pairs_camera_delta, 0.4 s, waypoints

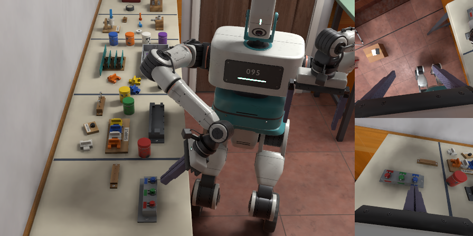R -39 198 1328, -66 61 44, -3 -61 79, 2. L 393 10 1221, -2 79 61, -97 -16 18, 128. Base. Camera 1008, 2 -79 -61

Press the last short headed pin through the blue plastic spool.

R: position x=-6 y=+0 z=-1 grip=-2
